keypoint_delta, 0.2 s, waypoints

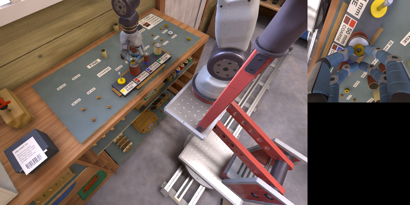R -93 509 542, 0 100 0, -99 0 17, 17, tips 18 -16 146, 18 18 146, -18 7 143, -18 -6 143. Base. Camera 1444, 1 87 49, 100 -1 0

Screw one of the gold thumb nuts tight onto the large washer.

R508499496481501493519501508t500509496i500486495m500497499r500503499 B500500500
